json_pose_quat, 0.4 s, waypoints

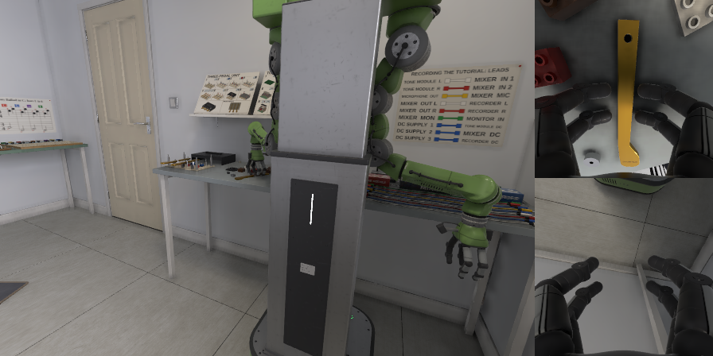R 36 -434 660, 0 0 -100, 98 22 0, 60, tips 18 -38 147, 18 38 147, -18 38 147, -18 -38 147. L 339 461 780, 0 0 -100, -48 -88 0, 28, tips 19 22 130, 18 -22 130, -18 -22 131, -18 22 130. Base. Camera -848 -172 1107, 88 42 -24, 43 -90 2
{"right": {"position": [0.036, -0.434, 0.660], "rotation": [0.001, 0.626, 0.780, 0.001], "gripper": 0.060, "thumb": [0.018, -0.038, 0.147], "index": [0.018, 0.038, 0.147], "middle": [-0.018, 0.038, 0.147], "ring": [-0.018, -0.038, 0.147]}, "left": {"position": [0.339, 0.461, 0.780], "rotation": [0.001, -0.969, 0.248, 0.001], "gripper": 0.028, "thumb": [0.019, 0.022, 0.130], "index": [0.018, -0.022, 0.130], "middle": [-0.018, -0.022, 0.131], "ring": [-0.018, 0.022, 0.130]}, "base": [0.000, 0.000, 0.000]}

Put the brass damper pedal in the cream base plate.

{"right": {"rotation": [0.001, 0.626, 0.780, -0.004], "gripper": 0.061, "thumb": [0.018, -0.039, 0.147]}, "left": {"position": [0.339, 0.461, 0.778], "rotation": [-0.002, -0.970, 0.244, -0.002], "gripper": 0.026, "thumb": [0.019, 0.019, 0.130], "index": [0.018, -0.020, 0.130], "middle": [-0.018, -0.020, 0.131], "ring": [-0.018, 0.019, 0.130]}, "base": [0.000, -0.001, 0.000]}
